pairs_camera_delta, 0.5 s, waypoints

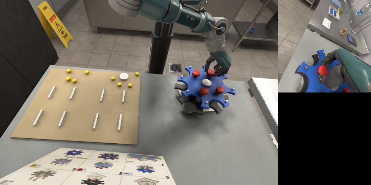R 344 -99 652, -12 56 82, 93 35 -10, 26, tips 16 25 124, 24 66 125, 6 67 125, -10 42 56, -22 42 51. Base. Camera 611, 4 -59 -81

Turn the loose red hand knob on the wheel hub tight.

position x=-1 y=+2 z=+0 rotation rx=-2.4 ry=+35.6 rz=+48.5 grip=-14 thumb thumb_x=+0 thumb_y=+21 thumb_z=-6 index index_x=-2 index_y=-11 index_z=-3 middle middle_x=+0 middle_y=-10 middle_z=-4 ring ring_x=+0 ring_y=+1 ring_z=+0 little little_x=+1 little_y=-1 little_z=+1 | base forward=+0 left=-1 turn_left=+0.0
